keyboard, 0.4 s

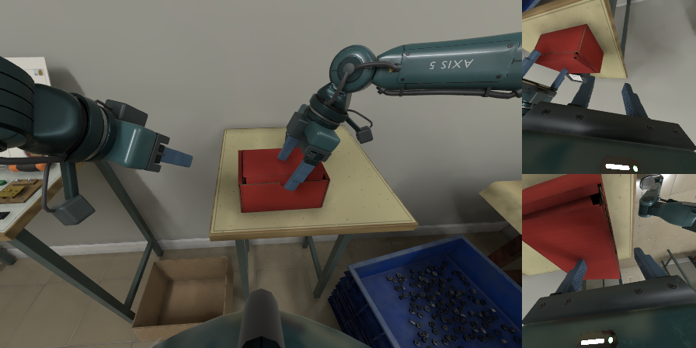R 56 279 335, -41 91 -2, 8 1 -100, 86. L -152 206 282, 27 71 65, -92 -1 40, 50. Base. Head 0 41. Camera 401, 0 66 75, 100 0 0

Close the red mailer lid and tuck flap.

R> f15 s2 x1
